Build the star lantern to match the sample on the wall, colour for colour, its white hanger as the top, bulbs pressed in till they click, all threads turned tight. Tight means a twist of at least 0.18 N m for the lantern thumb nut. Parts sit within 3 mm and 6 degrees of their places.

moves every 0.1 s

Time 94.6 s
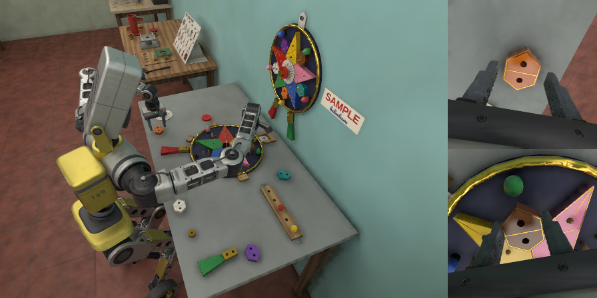C545 R528717470500600500475500403047e504669402 L409721510500600500410500457061e339654520

R501504500 L499504500
R500504500 L500504500
R500505500 L500505500
R500505500 L500505500
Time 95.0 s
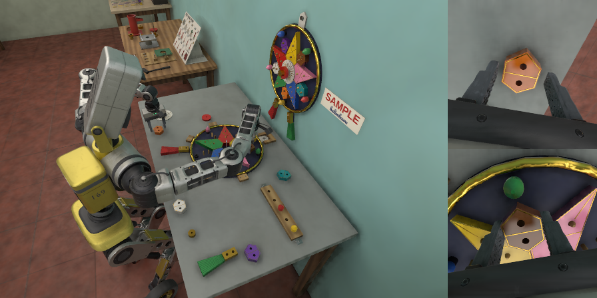C545 R528719470500600500476500403047e504669402 L409722510500600500410500457061e338655520

R500505500 L500505500
R500505500 L500505500e502497500
R500505500 L500505500
R500505500 L501504500
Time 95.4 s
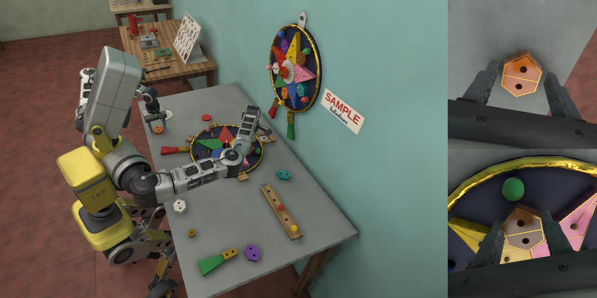C545 R528721470500600500476500403047e504670402 L409725510501600500410501457061e339654520

R500505500 L500505500
R501505500 L500505500
R501505500 L500504500
R500505500 L500504500
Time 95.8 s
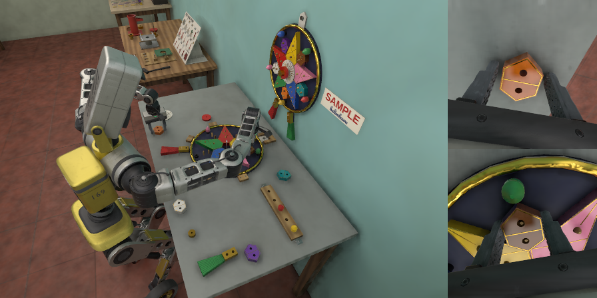C545 R528723470500600500476500403047e504671403 L409727510501600500410501457061e339655521

R500505499 L500503500
R500505499
R501505500
R501505500
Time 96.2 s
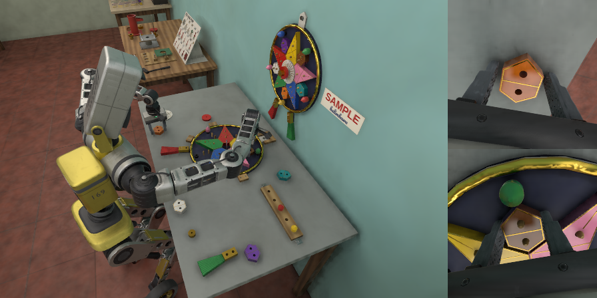C545 R528725470500600500476500403047e504672402 L409727510501600500410501457061e339655521

hold
hold
R500500500500500500500
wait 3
R500500500500500500510 L500500500500501500479
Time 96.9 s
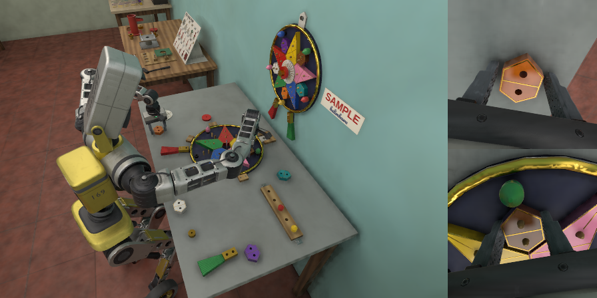C545 R528725470500600500476500403047e504673402 L409727510501600500410501457061e339655521

hold
hold
hold
R500494500 L500494500
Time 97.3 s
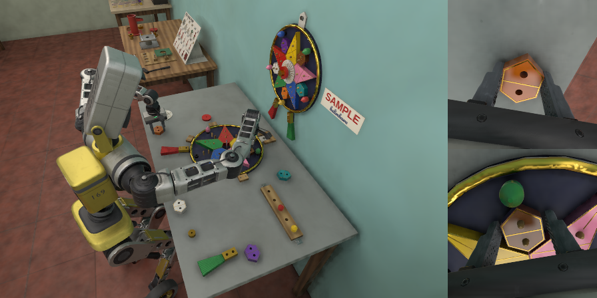C545 R528725470500600500476500403057e504673402 L409727510500600500409500458047e339655521

R500479500 L500480500
R501469497500498499500 L502470498500501501490
R504472488500493499500 L507472494499505501500
R509481475500486500500 L517481489499512501500
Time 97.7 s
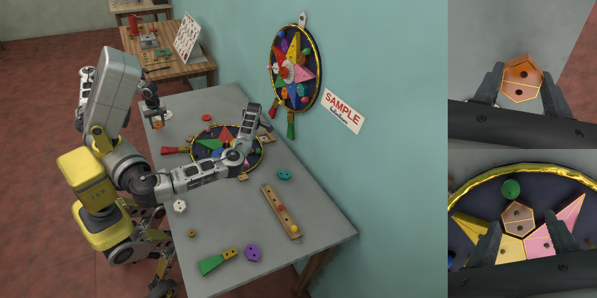C545 R529714467501600500483500401057e505668400 L411716508500600499407500463047e340652520

R514489459500475501500 L528490482500520500500
R518495445500467501500 L537496476500526500500e545483504
R520499438500463500500 L541498472500529500500e553484501
R521500437500462500500 L543499471500531499500e552490499
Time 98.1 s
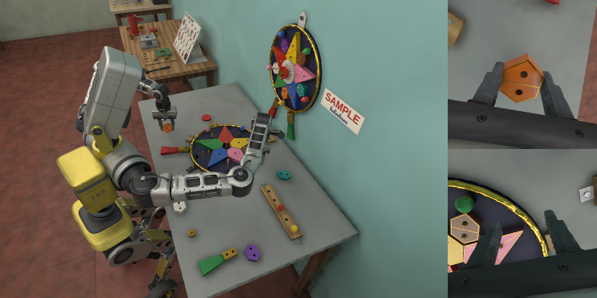C545 R537712443501600501532500405057e511667379 L427714497499600500400499502047e358645522

R521500437499461500500 L543501471499531499500e552495496
R521501436499461500500 L543501472500530499500e551497492
R521501436499461501500 L543500471500530499500e549499489
R521500436499462501500 L542500471500531499500e548502486
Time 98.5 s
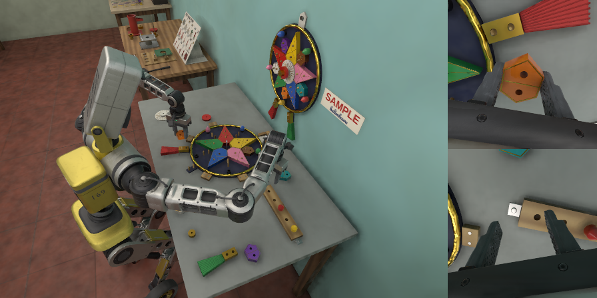C545 R547712415500600500579500439057e510668356 L446714485499600500412500547047e381644519

R521499437500461500500 L542500472500531499500e546503483
R521500436500461500500 L543500472500531499500e545506480
R522501436500461500500 L543500472500530500500e544508477
R522502437499462500500 L540502474500529500500e540510476
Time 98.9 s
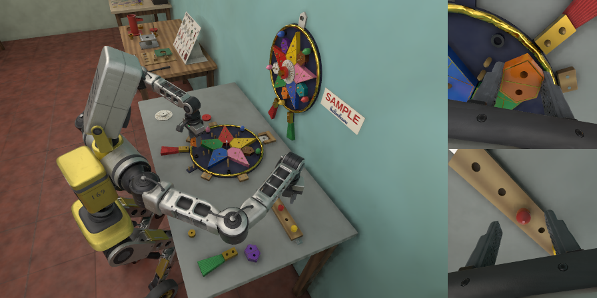C545 R556712387500600501600500492057e505667339 L465714473499600500442499582047e402646510

R520504439499463500500 L535506477499525499500e533510477
R517505447500467500500 L526508483499519499500
R513504462500476500500 L515506491500510499500
R508502478499486500500 L506504497500504499500
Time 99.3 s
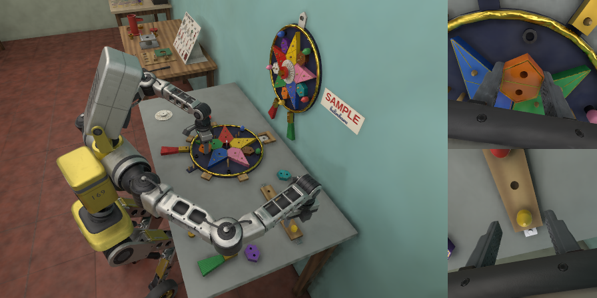C545 R563714367500600501594500533057e501667331 L474717466499600499463500593047e412650502

R503501491499494500500
hold
hold
R500500501500500500478
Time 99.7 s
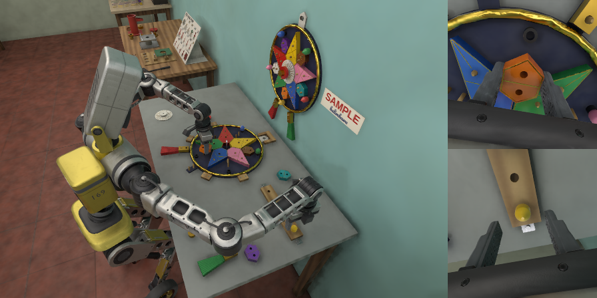C545 R564714366500600500593500536057e501667331 L474717466500600499463501593047e413651502

R500501501 L500501501501500500500
R499503501500499500500 L501503501
R499504500 L501504501
R500505500 L500505501500499501500
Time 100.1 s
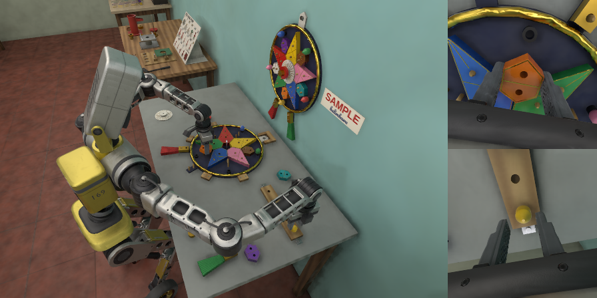C545 R563716366500600500593500537035e501668330 L475719467500600500463500593047e413651502

R500506500 L500505500
R500506500 L500505499500500500500
R500505500 L500505500
R500505500 L500505501
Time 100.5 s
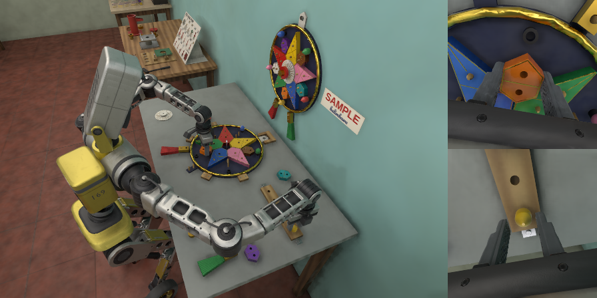C545 R563718366500600500593500537035e501668330 L475721467499600500463500593047e413652502

R500506500 L500505500
R500506500 L500505500
R500505500 L500506500
R500505500 L500506500
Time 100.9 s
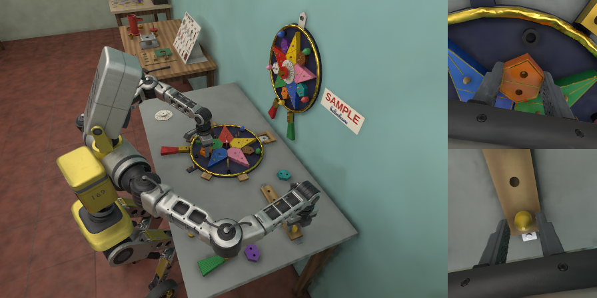C545 R563720366500600500593500537035e501669330 L475723467499600500463500593047e414654502

R500505500 L500505500
R500506500 L500505500
R500506500 L500505500
R500505500 L500505500
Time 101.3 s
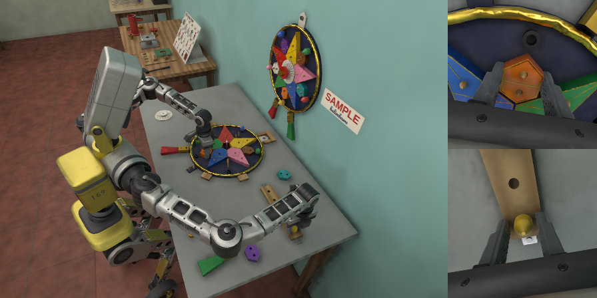C545 R563723366500600500593500537035e501669330 L475725467499600500463500593047e414655502

R500503500 L500503500
hold
hold
hold
R501500500500500499480 L500501500500500501510
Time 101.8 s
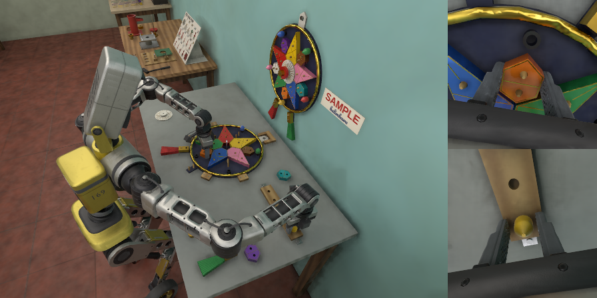C545 R563724366500600500593500537035e501669330 L475726467500600500463500593047e414655502

hold
hold
hold
R499494500 L500494500
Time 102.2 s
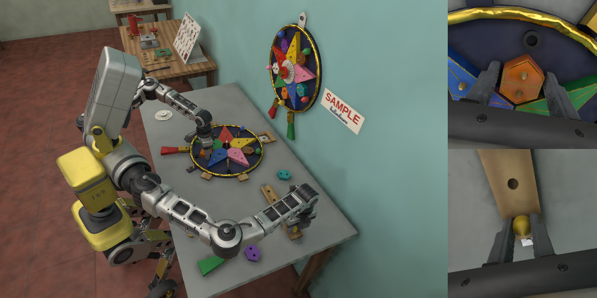C545 R563723366501600500593499537021e500669330 L475726467499600500463500593057e414655502

R499480500500500501492 L500479500e496486500
R497471502500501500500 L498470502500499499500e494481501
R491474509500504500500 L494475508500498500500
R482483518500509500500 L487486516500496500500
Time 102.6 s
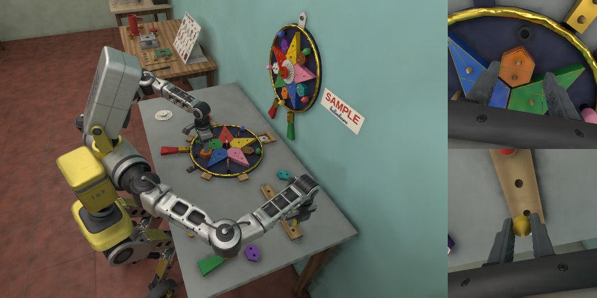C545 R561713369501600500595499533021e500667330 L473715469499600500461500592057e412650503

R470492531500514500500 L479493527500493500500
R459497541500518500500 L471498535500490500500e467494524
R454500545500521501500 L468500539500489500500
R453500547500522501500 L467500540500489500500
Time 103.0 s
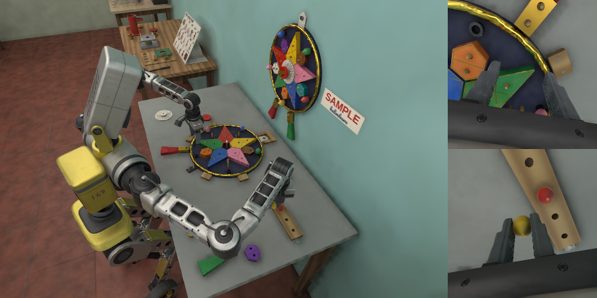C545 R543712386501600500600499505021e500667328 L460714484500600500448500585057e398647512

R452501548500522501500 L467500541500489501500
R452501548501522501500e510499517 L467500541500488501500e459500517
R452501547501522500500e512498522 L467500541500488500500e457499514
R453500547500522500500e514499529 L467500541500489500500e458502511
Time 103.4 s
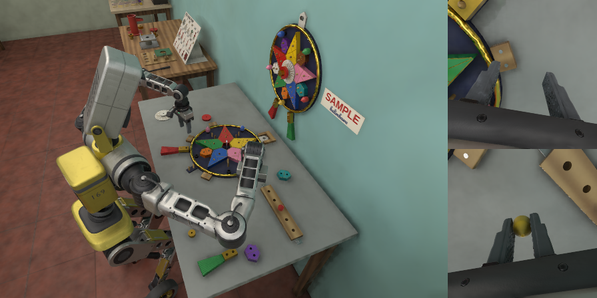C545 R522712406501600500596499473021e504667336 L446714502500600500434500575057e379648520

R453500548500522501500 L466500541500489501500e460503508
R453500548501522501500 L467499540501489501500
R452500547501522500500 L467499540501489500500
R452501547500523500500 L467500541500489500500
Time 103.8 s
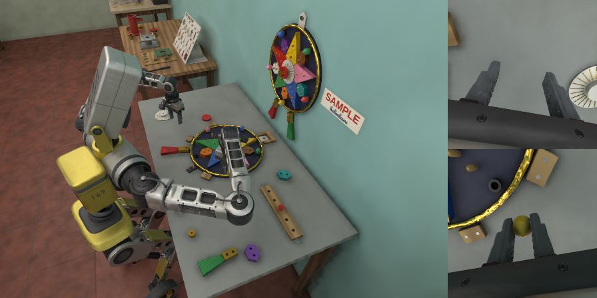C545 R501712427501600500582499443021e510667353 L431714520500600500422500563057e362650523

R453501547500523500500 L467500541500488500500
R453501547501522500500 L467501540500488501500e470505498
R453501547501522500500 L467501541500489501500e473504497
R454505546500522500500 L469503539501490500500e477506497
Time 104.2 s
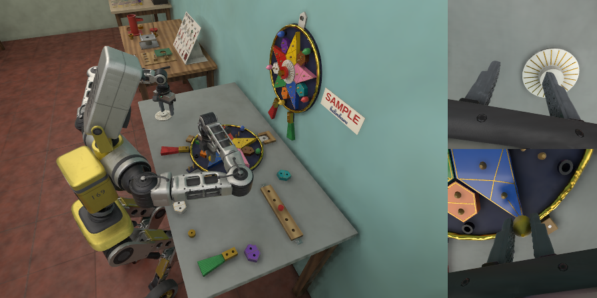C545 R480712447501600499559499420021e511668380 L417714537500600500412500548057e348653522

R455512545500521500500 L473509533501491500500e480508497
R461516539501519501500 L480512525500493500500e488506498
R472514528501514501500 L489511514500496500500e494503499
R484510516501508500500 L495507505e498503500
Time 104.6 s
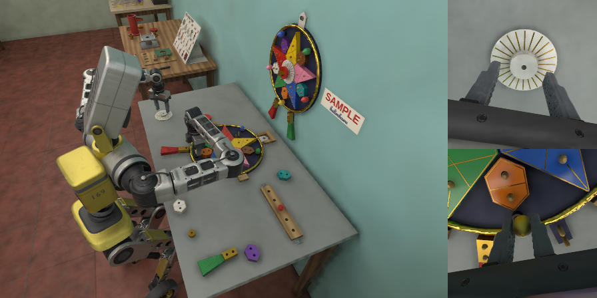C545 R465718462500600499538499408021e505670401 L409719546500600500409500540057e342656522

R494504507 L499503501
hold
R500500500
hold
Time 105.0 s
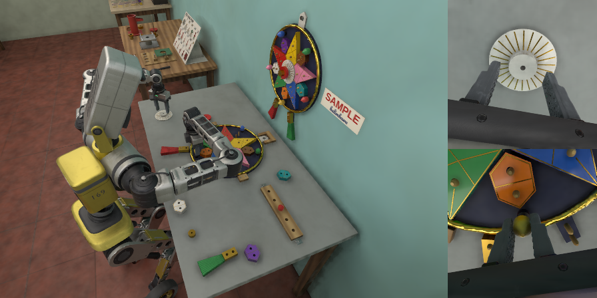C545 R465719463501600500537500407021e504670403 L409719547500600500409500541057e342656522

L500500500500499500495
R499502499 L500502500
R498503498 L499504500
R499504499 L499505500
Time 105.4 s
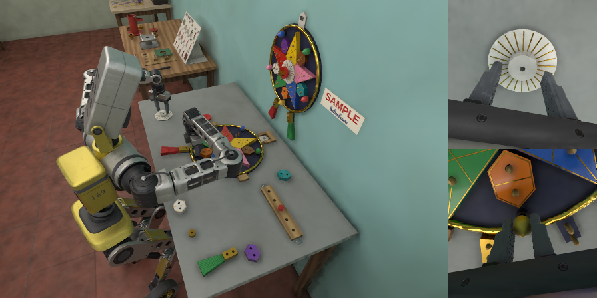C545 R464720463501600500537500407021e504671403 L409720547500600500408500540052e342656522

R500503500 L500505500
R500503500 L500506500
R500503500 L500506500
R500503500 L500505500
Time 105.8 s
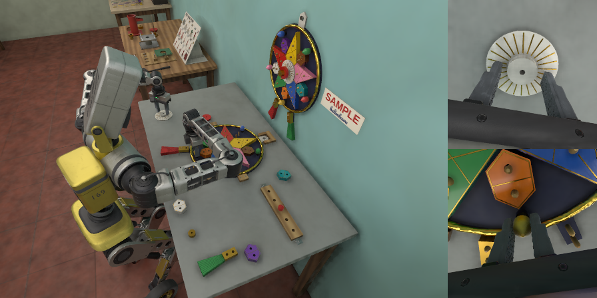C545 R464721463501600500537500407021e504671403 L409723547500600500408500540052e342657522

R500503500 L500505500
R500503500 L500506500
R500503500 L500506500
R500503500 L500506500
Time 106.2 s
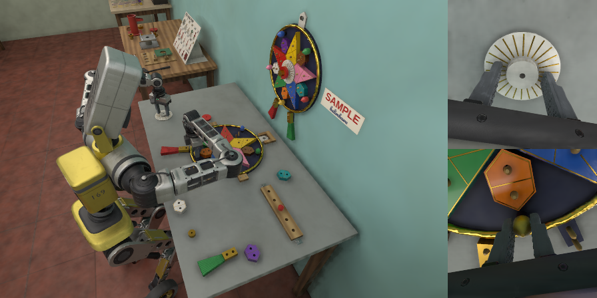C545 R464723463501600500537500407021e504672403 L409725547500600500408500540052e342658522

R500503500 L500505500
R500504500
R500506500
R500507500
R500509500
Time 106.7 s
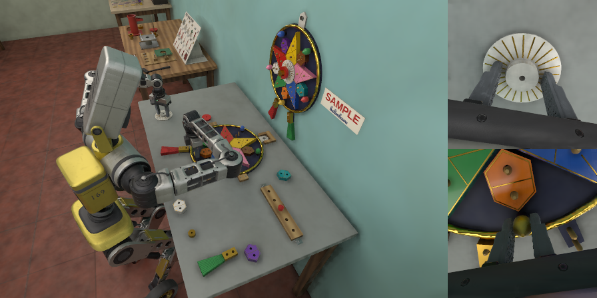C545 R464723463501600500537500407021e504672403 L409726546500600500408500540052e342658522

R500511500
R500512500
R500500500
hold
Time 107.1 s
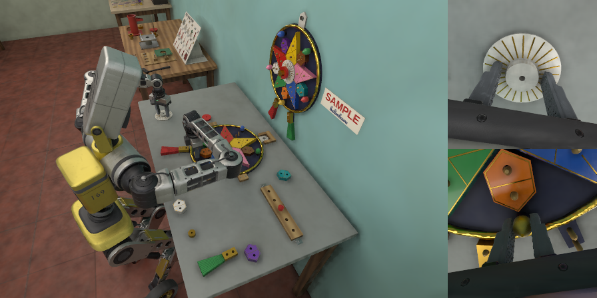C545 R464723463501600500537500407021e504672403 L409726547500600500408500540052e342658522

hold
hold
hold
hold
R500500500500500500510 L500500500500500500480
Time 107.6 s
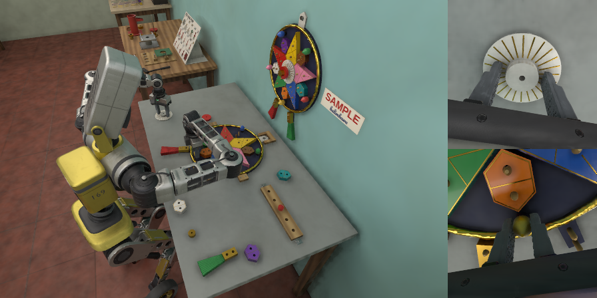C545 R464723463501600500537500407021e504673402 L409726547500600500408500540052e342658522

hold
hold
hold
hold
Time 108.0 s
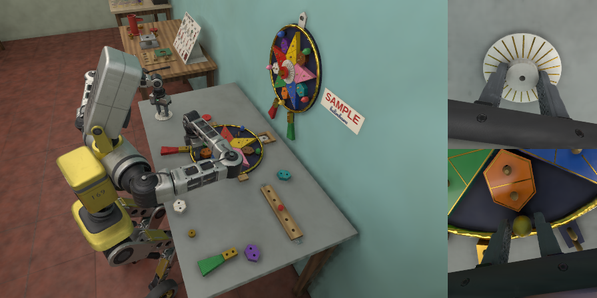C545 R464723463501600500537500407031e504673402 L409726547500600500408500540039e342658522

hold
R500494500 L500493500500500500490
R500479500 L500477500
R500471499500501500500 L503466498
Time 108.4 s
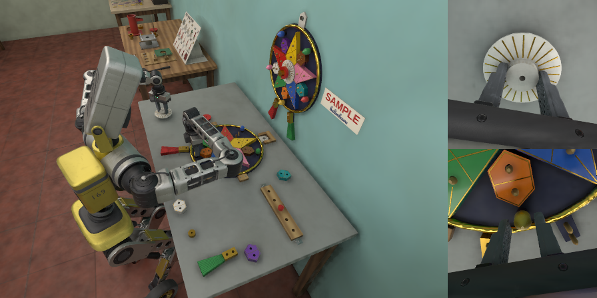C545 R464717463501600500537500407031e504671403 L409720547500600500408500540038e342657522

R502477497500502500500 L509467492
R506486489500504500500 L519474485
R513494474501509499500 L532480476500499500500e525486503
R521498460501515497500 L541485469e534484503
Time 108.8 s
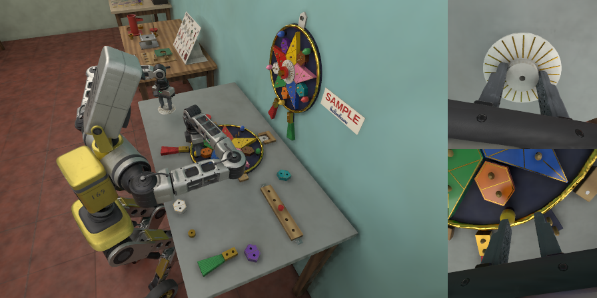C545 R468712455502600501527501404031e506667397 L419709539500600500408500539038e347653522

R527501448500519497500 L545491465500499500500e539487502
R530501442500522496500 L546496464500499500500e542490500
R531500439500523496500 L547499464e544492498
R531500438499522496500 L547499465500499500500e546493495
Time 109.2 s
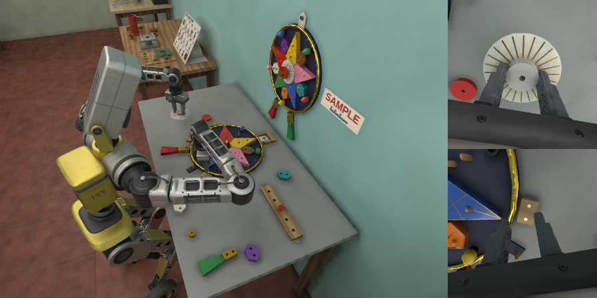C545 R481712430508600501495501400031e512667371 L440707523500600500407499538038e365648522

R531500438498522496500 L546500464e547496492
R531500439498522496500 L546501465500499499500e547496488
R531500439498523496500 L547500465500499499500e546498485
R531500438498523496500 L546500465500499499500e548498481
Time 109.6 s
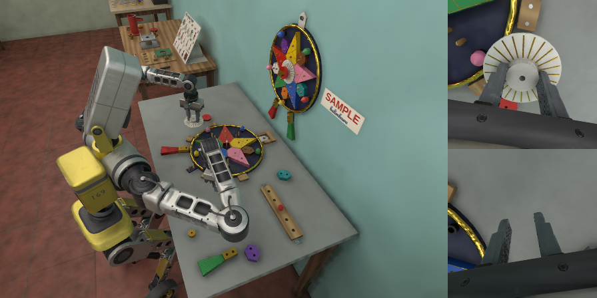C545 R495712403513599495462500408031e506667340 L460707508500600500407499536038e386646517

R530500438498522497500 L546500464500499500500e547500477
R529500438497522497500 L546500464500499500500e547503473
R530501438497522497500 L547500464500499499500e546505469
R530501438497522497500 L547500465500499499500e544507464
